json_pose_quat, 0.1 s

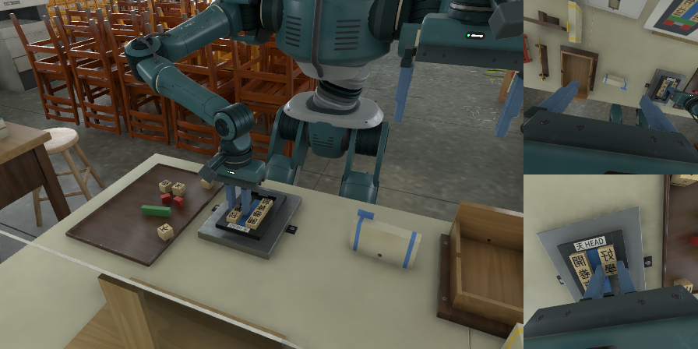R 423 -75 48, 0 -1 -100, 1 -100 1, 23. L 482 281 347, 0 0 -100, 0 -100 0, 110. Base. Camera 967 240 538, -76 -36 -54, -42 91 -2
{"right": {"position": [0.423, -0.075, 0.048], "rotation": [0.004, 1.000, 0.004, -0.002], "gripper": 0.023}, "left": {"position": [0.482, 0.281, 0.347], "rotation": [0.000, 1.000, 0.000, 0.000], "gripper": 0.110}, "base": [0.000, 0.000, 0.000]}

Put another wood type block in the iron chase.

{"right": {"position": [0.424, -0.075, 0.048], "rotation": [0.005, 1.000, 0.003, -0.002], "gripper": 0.013}, "left": {"position": [0.482, 0.282, 0.347]}}
